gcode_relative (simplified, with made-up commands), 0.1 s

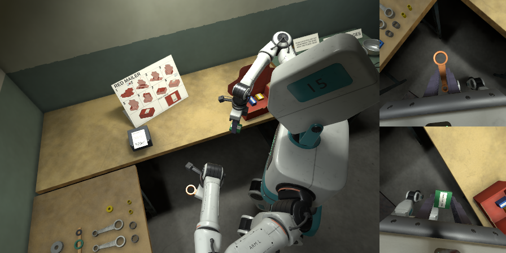R 329 -191 952, 0 0 -100, 0 -100 0, 50. L 368 210 952, 21 0 -98, 0 -100 0, 21. Base. Camera 214 510 1895, 29 -52 -80, -91 -40 -7

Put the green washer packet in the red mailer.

T1 G91 G1 X0.0 Y0.0 Z0.0 A0.0 B0.0 C0.0 S45.4
T2 G91 G1 X0.0 Y0.0 Z0.0 A0.0 B0.0 C0.0 S17.1
M100 (base) -28.1 0.4 -1.7
